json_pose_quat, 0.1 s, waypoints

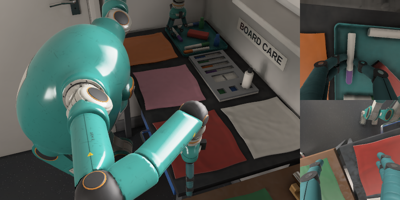R 370 -300 870, -1 0 -100, -13 99 0, 126, tips 0 -75 146, 12 74 147, -12 74 147. L 341 583 824, -1 -1 -100, 92 39 -1, 13, tips 0 16 145, 12 -14 146, -12 -14 146. Base. Camera 306 -811 1622, -6 73 -68, 100 7 -1
{"right": {"position": [0.370, -0.300, 0.870], "rotation": [0.004, 0.064, -0.998, -0.001], "gripper": 0.126, "thumb": [0.000, -0.075, 0.146], "index": [0.012, 0.074, 0.147], "middle": [-0.012, 0.074, 0.147]}, "left": {"position": [0.341, 0.583, 0.824], "rotation": [0.001, -0.550, -0.835, 0.005], "gripper": 0.013, "thumb": [0.000, 0.016, 0.145], "index": [0.012, -0.014, 0.146], "middle": [-0.012, -0.014, 0.146]}, "base": [0.000, 0.000, 0.000]}

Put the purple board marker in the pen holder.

{"right": {"position": [0.369, -0.300, 0.870], "rotation": [0.003, 0.060, -0.998, -0.001]}, "left": {"position": [0.342, 0.583, 0.832], "rotation": [0.000, -0.550, -0.835, 0.004], "gripper": 0.000, "thumb": [0.000, 0.003, 0.140], "index": [0.012, -0.005, 0.143], "middle": [-0.012, -0.006, 0.143]}, "base": [-0.001, 0.000, 0.000]}
